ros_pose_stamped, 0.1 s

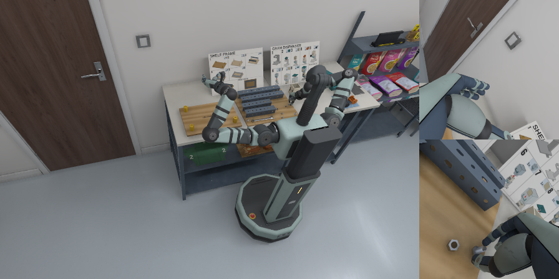R 447 -217 848, 1 1 -100, 99 -17 0, 9, tips 13 24 104, 13 55 105, 6 36 62, -8 34 56. L 463 396 1181, 93 -38 -5, -34 -88 34, 81, tips 13 10 103, 18 -89 104, 3 -89 105, -11 -90 102. Base. Camera -708 783 2081, 60 -21 -77, -28 -96 4
right_pose: {position: {x: 0.4472, y: -0.2168, z: 0.8477}, orientation: {x: -0.765, y: -0.643, z: -0.004, w: 0.000}}
right_gripper: {position: 0.0089}
right_thumb: {thumb_x: 0.0128, thumb_y: 0.0240, thumb_z: 0.1042}
right_index: {index_x: 0.0126, index_y: 0.0547, index_z: 0.1052}
right_middle: {middle_x: 0.0056, middle_y: 0.0364, middle_z: 0.0625}
right_ring: {ring_x: -0.0084, ring_y: 0.0339, ring_z: 0.0558}
left_pose: {position: {x: 0.4631, y: 0.3960, z: 1.1811}, orientation: {x: 0.723, y: -0.016, z: 0.645, w: 0.247}}
left_gripper: {position: 0.0806}
left_thumb: {thumb_x: 0.0126, thumb_y: 0.0103, thumb_z: 0.1033}
left_index: {index_x: 0.0177, index_y: -0.0890, index_z: 0.1043}
left_middle: {middle_x: 0.0034, middle_y: -0.0895, middle_z: 0.1053}
left_ring: {ring_x: -0.0106, ring_y: -0.0901, ring_z: 0.1021}
base: {forward: 0.0000, left: 0.0000, turn_left: 0.000}

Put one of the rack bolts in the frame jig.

right_pose: {position: {x: 0.4481, y: -0.2162, z: 0.8482}, orientation: {x: -0.765, y: -0.643, z: -0.004, w: 0.000}}
right_gripper: {position: 0.0084}
right_thumb: {thumb_x: 0.0128, thumb_y: 0.0254, thumb_z: 0.1042}
right_index: {index_x: 0.0124, index_y: 0.0531, index_z: 0.1051}
right_middle: {middle_x: 0.0055, middle_y: 0.0362, middle_z: 0.0623}
right_ring: {ring_x: -0.0084, ring_y: 0.0339, ring_z: 0.0559}
left_pose: {position: {x: 0.4631, y: 0.3958, z: 1.1812}, orientation: {x: 0.723, y: -0.016, z: 0.645, w: 0.246}}
